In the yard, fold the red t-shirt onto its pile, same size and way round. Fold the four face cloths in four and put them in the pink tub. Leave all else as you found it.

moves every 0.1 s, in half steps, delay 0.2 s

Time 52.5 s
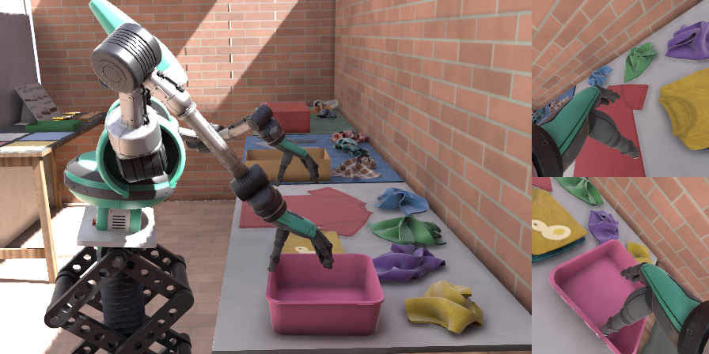C515 R514618508500600500597500523096t515488623i521606624m504606625r487607622l472604602e438508483 L520606628501600500403501476096t515512623i521394624m504394625r487393622l472396602e449585689

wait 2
Re494506492
Re490512485
Re489516481
Re487518477
R500498500e482524473
Re480530468
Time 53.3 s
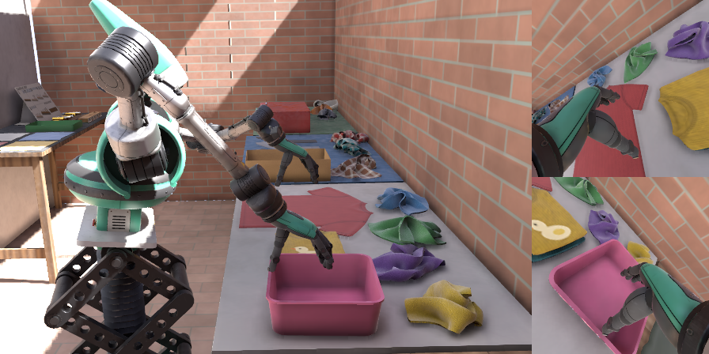C515 R514619508500600500597500523096t515488623i521606624m504606625r487607622l472604602e436510481 L520606628501600500403501476096t515512623i521394624m504394625r487393622l472396602e449585689

Re475538463
Re474548459
Re471554459
R504494503500498500500t500505501i500495501m500495500r500495500l500497502e480546468 L498498496500504500500t500495501i500505501m500505500r500505500l500503502
R510488511500492500500t500510501i500490501m500489500r500489500l500492504 L493500490500510500500t500490501i500510501m500511500r500511500l500508504
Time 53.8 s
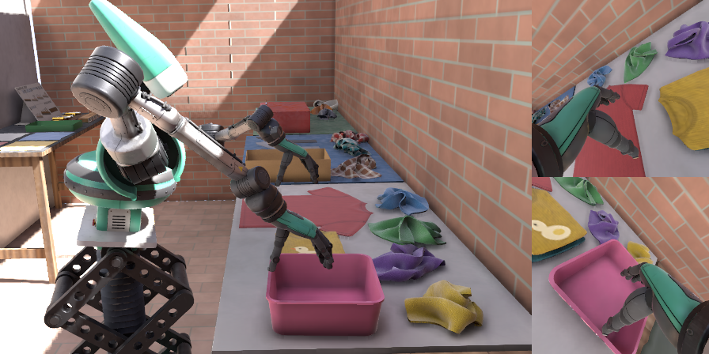C515 R514618508500600500597500523096t515488623i521606624m504606625r487607622l472604602e431519472 L520606628501600500403501476096t515512623i521394624m504394625r487393622l472396602e449585689

R519482520500486500500t500511501i500488501m500488500r500488500l500491504 L487502482500518500500t500489501i500512501m500512500r500512500l500509504
R524476526500480500500t500513500i500488500m500488500r500488500l501492504 L483506475500526500500t500487500i500512500m500512500r500512500l501508504
R528472531499476498500t500512500i500489500m500488500r500488500l501494503 L483506470500532500500t500488500i500511500m500512500r500512500l501506503
R531470532499474498500t500512500i500489500m500488500r500488500l500491502 L482506467500534500500t500488500i500511500m500512500r500512500l500509502
R532472533500474500500t500512500i500489500m500488500r500488500l500490502 L478506464500536500500t500488500i500511500m500512500r500512500l500510502
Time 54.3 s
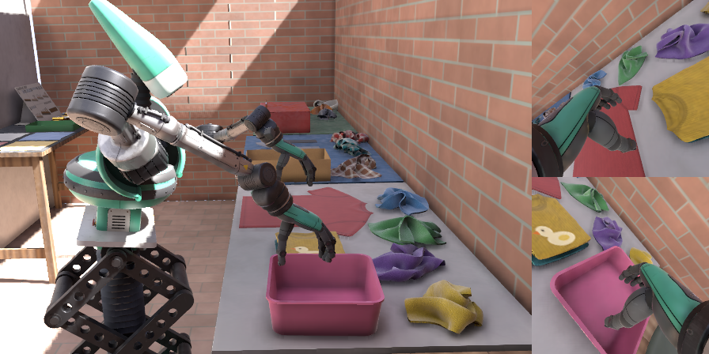C515 R518615512500600500595500532077t515501624i521592626m504593625r488593622l472595607e431525468 L518606624501600500401501488077t515499624i521408626m504407625r488407622l472405607e448586690

R533472535500474500500i500497500m500499500r500495500l500493500 L478506464498536501500i500503500m500501500r500505500l500508500
R533474535500474500500t500499500i500499500m500499500r500499500l500501499 L479506466498536501500t500501500i500501500m500501500r500501500l500499499
R533478535500472500500t500502500i500497500m500497500r500498500l499501498 L479504466498534501500t500498500i500503500m500503500r500502500l499499498
R532480533500472500500t501510498i500492499m500495499l500497499 L479506466500534500500t500490498i500508499m500505499l499503499
R532484533502474499500t500501500i500498500m500499500r500498500l500500499 L479506466500536500500t500499500i500502500m500501500r500502500l500500499
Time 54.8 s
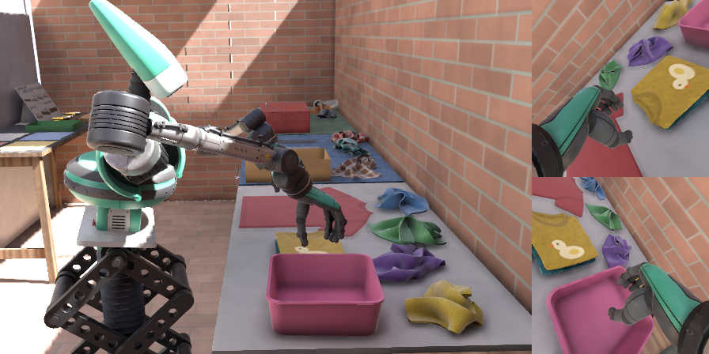C515 R526608520500600499584500554051t515515624i521580626m504582625r488580622l473583610e438535463 L512608615500600500402500519051t515485624i521420626m504418625r488420622l473418610e447587691

R533486535502474499500t500505500i500497500m500498500l500497500 L479506466498536501500t500495500i500503500m500502500r500501500l500503500
R533488535500474500500t499496501i500502501m500499501 L481504465498536501500t500504501i500498501m500501501
R533492531500476500500i500501500m500499500e565662515 L481506465500534500500i500499500m500501500e505498497
R535498530502476499500e568654538 L479506466500534500500
R533498535499474498500t500499500 L479506466498536501500
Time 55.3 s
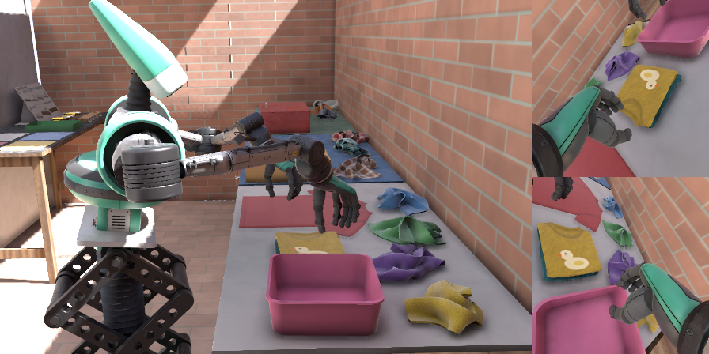C515 R534604530500600500568500573042t515520624i521575626m504577625r488578622l472580609e452558461 L507610606500600500413500549042t515480624i521425626m504423625r488422622l472420609e447589690

R532500538499472498500 L479506466498536501500
R532500538499472498500 L480506468500534500500
R531500536500474500500 L479506466500534500500
R533500535500474500500 L479506466498536501500
R533502535500474500500 L479506466498536501500
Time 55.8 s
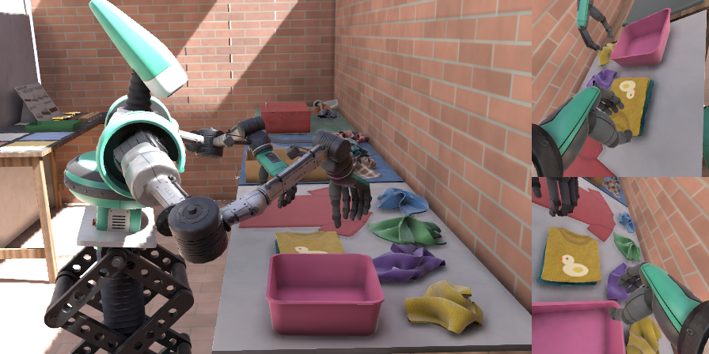C515 R543604538500600500549500587045t515517625i521577625m504577625r488578622l472580609e468585473 L502611597500600500433500574045t515483625i521423625m504423625r488422622l472421609e449589688

R531502536500474500500 L479504466500534500500
R531504536499474498500 L479506466500534500500
R531506536499474498500 L478506464500536500500
R533508535500474500500 L479506466498536501500
R529508533500474500500e536488547 L480504468498534501500
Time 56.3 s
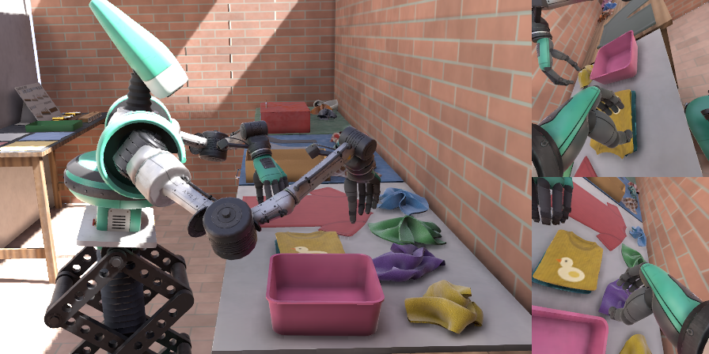C515 R551605548500600500527500596045t515517625i521577625m504577625r488578622l472580609e481589486 L496613588500600500459500591045t515483625i521423625m504423625r488422622l472421609e453591683

R526508530500476500500e531486541 L483504470500530500500
R523506524499482498500 L485504474500524500500
R516506519501486497500 L489504481500518500500
R511502513502490499500 L492500488500512500500
R505502506 L495500494500506500500
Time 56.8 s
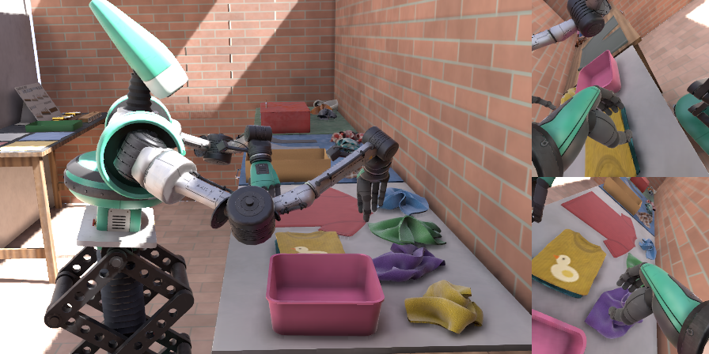C515 R559607556499600500506500600045t515517625i521577625m504577625r488578622l472580609e490587499 L492615580500600500487500599045t515483625i521423625m504423625r488422622l472421609e457592676

hold
hold
hold
B500502499
B501508497
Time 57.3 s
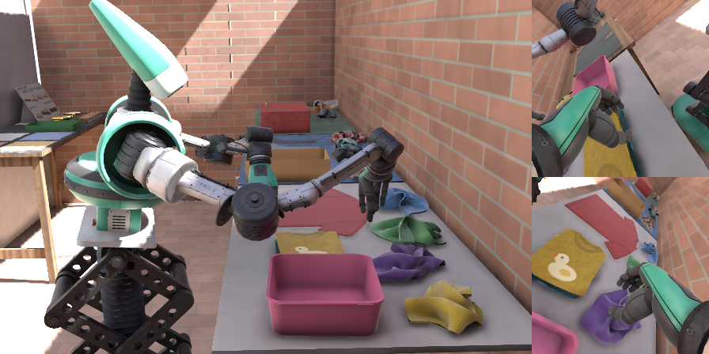C515 R560607557500600500501500600045t515517625i521577625m504577625r488578622l472580609e492586501 L490615578500600500493500600045t515483625i521423625m504423625r488422622l472421609e458592675

B502518494
B503529490
B505539486
R497496508 B506547483
B507554480
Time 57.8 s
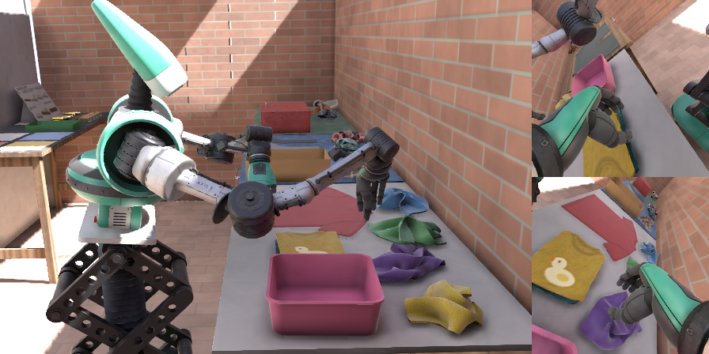C515 R558608562500600501504499600045t515517625i521577625m504577625r488578622l472580609e490586507 L489615585500600501495499600045t515483625i521423625m504423625r488422622l472421609e459592681

B508561478
B509566476
B509569475
B509570475
B509571475
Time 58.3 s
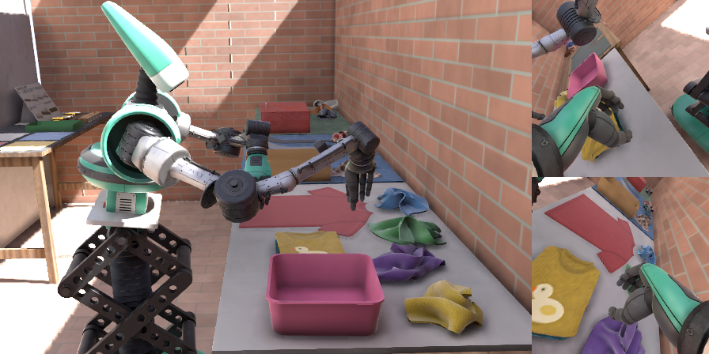C515 R553607581500600501511500599045t515517625i521577625m504577625r488578622l472580609e481586529 L486615609500600500503500600045t515483625i521423625m504423625r488422622l472421609e463592706

B509569475
B508565476
B508560478
B507554481
B506546484
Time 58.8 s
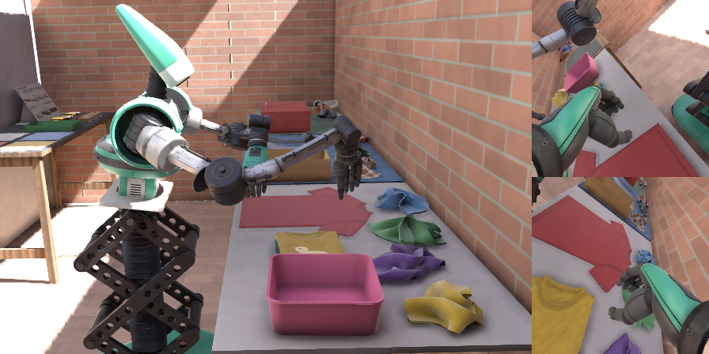C515 R550607604500600500520500598045t515517625i521577625m504577625r488578622l472580609e473586558 L485615638500600500511500599045t515483625i521423625m504423625r488422622l472421609e471592735

B504537487
R500500496500500500500 B503528490
B502518494
hold
L500500496500500500500
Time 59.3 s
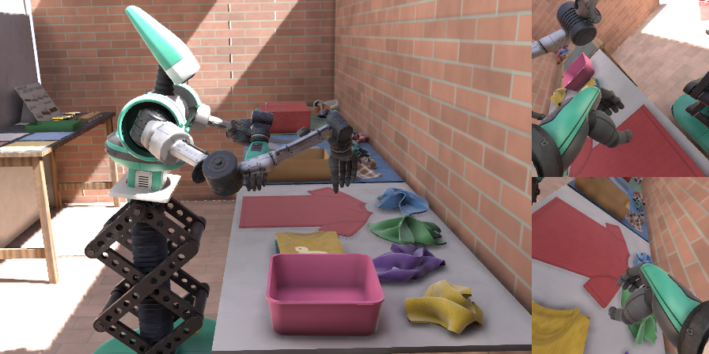C515 R549607617500600500525500597045t515517625i521577625m504577625r488578622l472580609e469586577 L486615654500600500516500599045t515483625i521423625m504423625r488422622l472421609e477592754

hold
hold
hold
hold
hold
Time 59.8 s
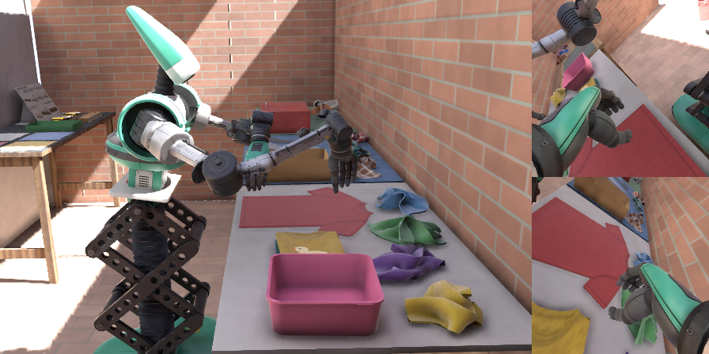C515 R549607617500600500525500597045t515517625i521577625m504577625r488578622l472580609e469586579 L486615654500600500517500599045t515483625i521423625m504423625r488422622l472421609e477592755

hold
R505510506500496500500t500504500i500496500m500497500r500496500l500497500 L494506492500512500500t500497500i500503500m500503500r500503500l500503500
R510520515502492499500t500505500i500495500m500495500r500495500l500495500 L489514486498524501500t500495500i500505500m500505500r500505500l500505500
R515532522502490499500t500505500i500495500m500495500r500495500 L484522481498532501500i500505500m500505500r500505500
R518540523502488499500t500505500i500496500m500495500r500495500l500495500 L482528477498536501500t500495500i500505500m500505500r500505500l500505500
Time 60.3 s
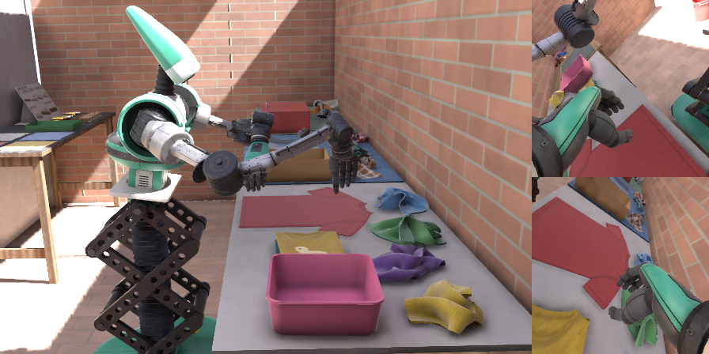C515 R549609618500600500523500597041t515519625i521575625m504576625r488576622l472578609e469586579 L485616653500600500522500598042t515482625i521425625m504424625r488424622l472422609e477593755

R518546523502488499500t500504499m500499500 L481532476496538502500t500496499i500502500m500501500
R517548521502488499500t501513497i500493498m500497499 L482534477496538502500t501487497i500507498m500503499
R516550519502490499500t500502500i500498500m500499500 L484536481498534501500t500498500i500502500m500501500
R513550518502492499500t500506499i500496500m500497500 L487538482498528501500t500493498i500505499m500503499
R509550514502494499500t499494502i500503501m500500501 L489540487498520501500t499505502i500497501m500500501
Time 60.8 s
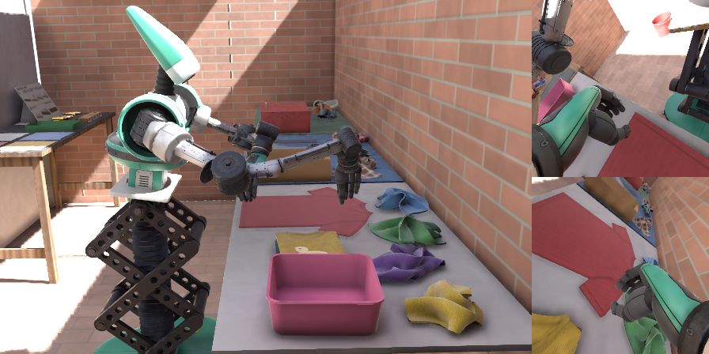C515 R554620624500600502513498599024t515530623i521567624m504570625r488570622l472572609e473588586 L481624647498600498552502585025t516471623i521433624m504430625r488430622l472428609e478596747

R506550508502494499500t500495501 L491542491498514501500
R504552505m500501500 L496542495500508500500
R502552504 L499542498t500502500
R500548500 L500540500
R499542498 L498538501
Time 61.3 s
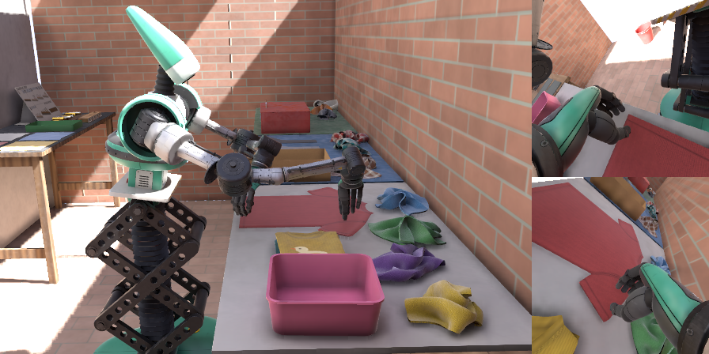C515 R556634626500600504508496600030t515525625i521569625m504569625r488570622l472572609e475591592 L479635644498600498564503577030t515475625i521431625m504430626r488430622l472428609e477600741

R500532500 L498530501
R499524503 L500522500
L500510500
R500504500
hold
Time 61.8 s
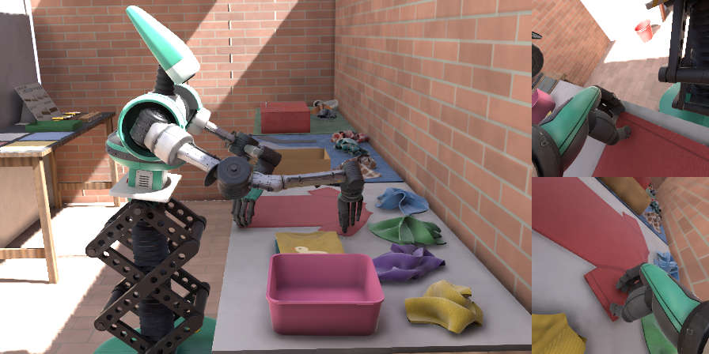C515 R556643626500600504508496600030t515524625i521569625m504570625r488570622l472572609e475594594 L479643644498600498564503577030t515475624i521431625m504430626r488430622l472428609e475604741

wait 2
L500500500
hold
R498502501 L500502500
R498504501 L500504500
R500508500 L498508501
R500506500 L498508501
R500506500 L498508501
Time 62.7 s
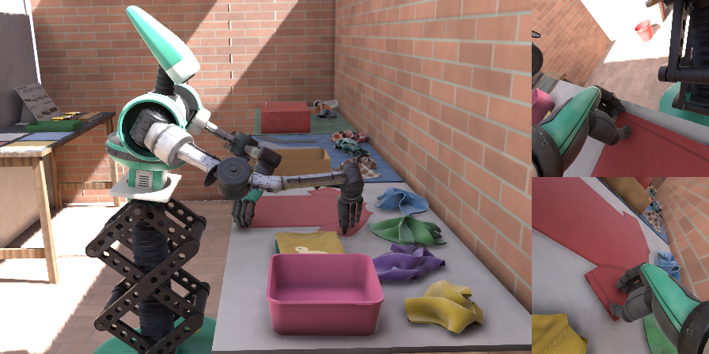C515 R556644626500600504508496600030t515524625i521569625m504570625r488570622l472572609e475594594 L479643644498600498564503577030t515475624i521431625m504430626r488430622l472428609e474604741

L500510500
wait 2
R500504500t500504500i500497500m500497500r500497500l500497500 L501506502t501498500i500503500m500503500r500503500l500503500
R499504503t500506500i500495500m500495500r500495500l500495500 L504504503t500495500i500505500m500506500r500505500l500505500
R500504504i500495500r500495500l500495500 L504504505i500505500r500505500l500505500
R501504506t500505500i500495500m500495500r500495500l500495500 L504504505i500505500m500506500r500505500l500505500
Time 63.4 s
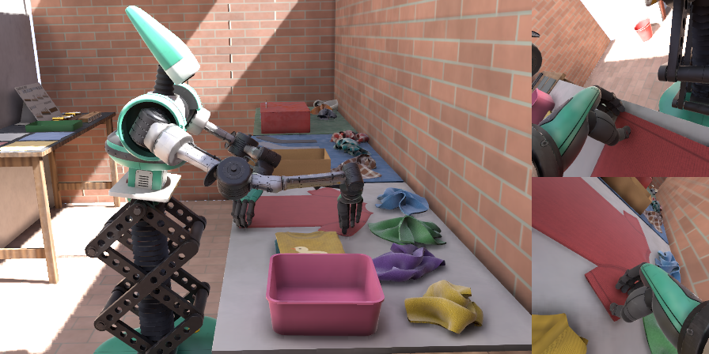C515 R556644626501600503508497600028t515525625i521568625m504568625r488568622l472570609e475594595 L479643645498600498564503577028t515475624i521432625m504432626r488432622l472430609e474604741

R501504506t500505500i500495500m500495500r500495500l500495500 L503504505498502501500t500496500i500505500m500506500r500505500l500506500
R501504506t500505500i500494500m500495500r500495500l500495500 L503504505t500496500i500505500m500506500r500505500l500506500
R501504506t500505500i500494500m500495500r500494500l500495500 L504504505i500506500m500506499r500505500l501506500
Rt500505500i500494500m500495500r500494500l500494500 L504504503t500496500i500506500m500506499r500505500l501506500
R500504504t500505500i500494500m500495500r500494500l500494500 L504504503t500496500i500506500m500506500r500505500l500506500
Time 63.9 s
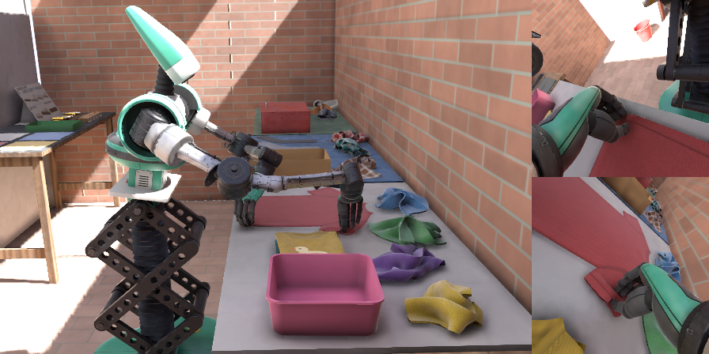C515 R556644628501600503509497600013t515532625i521560626m504560625r488560622l472562609e475594595 L480643646498600497564503577013t515469624i521440626m504442626r488440622l472439609e474604742

R498504505t500506500i500493500m500495500r500494500l501494500 L504504505t500496500i500506500r500505500l500505500
R500504504t500506500i500493499m500495500r500494500l501494500 Lt500496500i500506499m500505500r500506500l500506500
Rt500506500i500493498m500495500r500494500l500494500 L501504502t500496500i500507499m500506500r500506500l500506500
Rt500508499m500494500l500495500 Lt500495500r500506500
Rt500504499m500494499 Lt500495500
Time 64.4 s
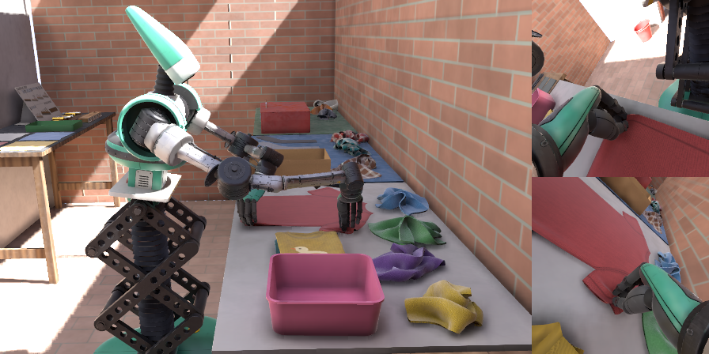C515 R556644629501600503509496600000t515538625i521552626m504553626r487551622l472553610e475595595 L480643646498600497564503577000t515464624i521449625m504450626r488448622l472448610e474604743

Rt502518493i499490496m500496497 Lt500494500
Rt504532486i498483493m501493495 Lt500493500
Rt506542477i497477489m501490493 Lt500492499
Rt506539478 Lt501490497i499503499m500503498
Lt503476490i498511495m501507496
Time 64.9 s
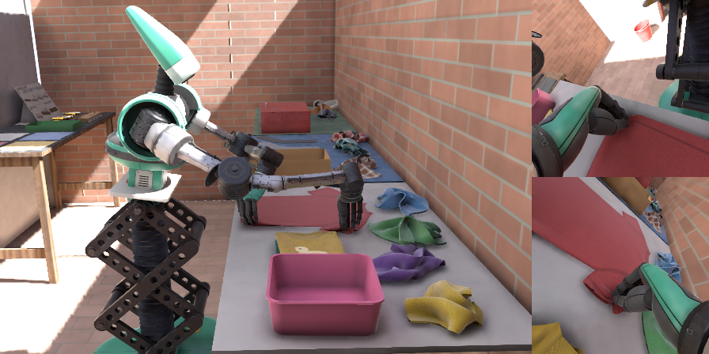C515 R556644629501600503509496600000t514541625i520551626m504551626r488547622l472549609e475595596 L480643647498600497564503577000t515461626i521451625m504452626r488453622l472451609e474604743

R499498503m502489494 L500504500500498500500t505464481i498519491m501510494
R498488505 L500498500498494501500t506463478i498522489m501510494
R498478510498500501500 L499492503497490504500t506465479e499496516
R500466513 L501486506495486504500
R501460520496500500500 L500482509495482504500t506468481
